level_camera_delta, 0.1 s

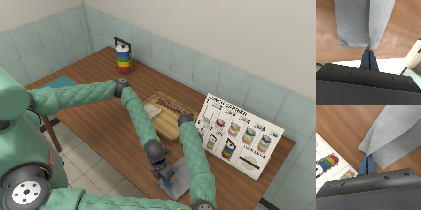R 190 1080 784, 28 93 -25, -95 22 -22, 2. L 39 1080 615, 29 92 -26, 69 -39 -61, 2. Base. Camera 1931, 0 68 74, 100 1 0

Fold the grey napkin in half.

R494512507495497496502 L493513507496500495502 B500500500
